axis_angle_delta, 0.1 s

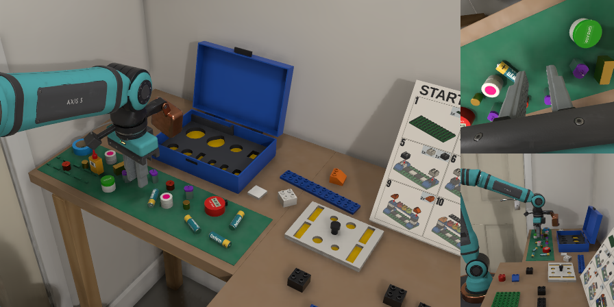R 464 65 828, 0 0 -100, 13 99 0, 25. Camera -196 -624 1582, 67 45 -59, 56 -83 0

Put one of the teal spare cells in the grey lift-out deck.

position: 0.3 -0.7 0.0; rotation: 0.00 0.01 1.00 8.0
